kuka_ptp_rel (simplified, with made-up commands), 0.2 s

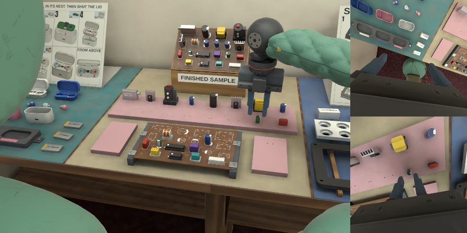R joints 88 57 -83 106 -90 95 -120, 763 -321 877, 0 1 -100, -19 -98 -1, 27. L joints 93 55 -65 111 102 -114 60, 680 292 1086, 0 0 -100, 0 -100 0, 110. Torso joints 504. Camera -57 -213 1350, 85 12 -52, 12 -99 -4

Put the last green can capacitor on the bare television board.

R: PTP_REL {A1 -0.10, A2 -0.24, A3 -0.14, A4 -1.04, A5 -0.24, A6 0.18, A7 -3.58}
